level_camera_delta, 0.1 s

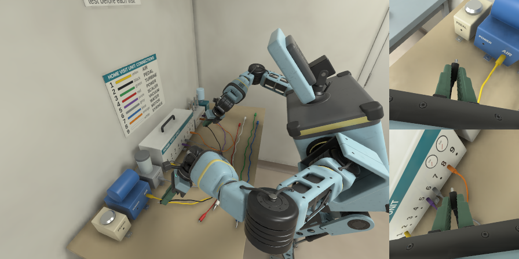R 16 581 911, -53 78 32, 81 35 48, 12. L -161 580 407, -65 70 -28, -17 23 96, 12. Base. Camera 729, -5 56 83, 100 9 0

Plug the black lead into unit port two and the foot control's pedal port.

R467504457497486506488 L473505485496511499488 B500500500
